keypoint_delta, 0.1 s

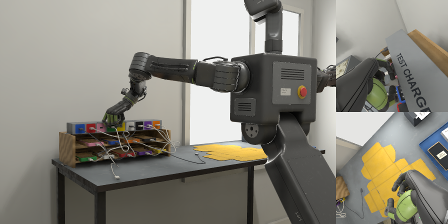R 526 38 1806, -77 42 -48, 1 77 64, 8, tips 17 30 107, 18 64 108, 6 44 74, -10 40 66, -21 39 59. L -254 149 1490, -12 99 8, 79 5 61, 4, tips 16 -32 107, 25 -57 109, 6 -45 63, -10 -43 56, -22 -42 50. Base. Camera 303, 0 5 100, 100 -1 0

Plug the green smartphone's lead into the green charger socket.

R500501501500496497500503503t500500500i500500500m500500500r500500500l500500500 L501500503496499498503499504t502492495i497514491m500500500r500500500l500500500 B500500500
